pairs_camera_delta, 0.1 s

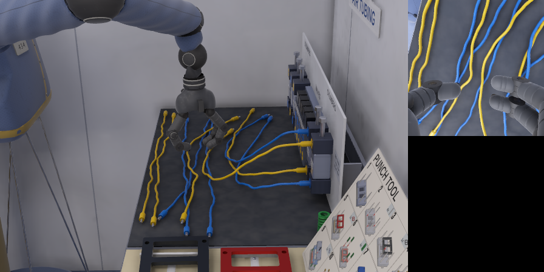R -16 33 1744, 5 93 36, 94 -17 30, 41, tips 0 -33 159, 15 30 160, -15 31 160. Base. Camera 821, -3 -92 -40

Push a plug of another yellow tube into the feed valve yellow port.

position x=+10 y=-18 z=+27 rotation rx=+0.0 ry=-0.3 rz=-0.1 grip=-18 thumb thumb_x=+0 thumb_y=+8 thumb_z=+0 index index_x=+0 index_y=-9 index_z=+0 middle middle_x=+0 middle_y=-9 middle_z=+0
